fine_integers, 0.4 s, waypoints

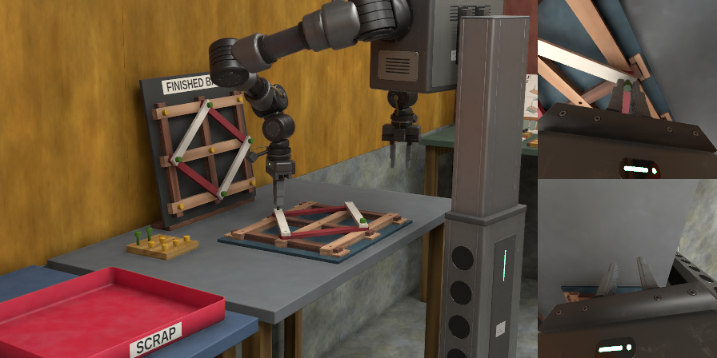R 300 -220 932, 0 0 -100, -91 -42 0, 33. L 418 201 871, 0 0 -100, 84 -54 0, 14. Base. Camera -1155 1900 1432, 67 -71 -21, -73 -69 0
29969,-21993,93249,26491,-16876,-6,3334,41761,20080,87140,-27525,-15121,-27,1410,0,0,0

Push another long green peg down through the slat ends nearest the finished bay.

30021,-21989,93244,26496,-16881,-9,3334,41784,20089,85290,-27535,-15126,-18,0,1,0,-1
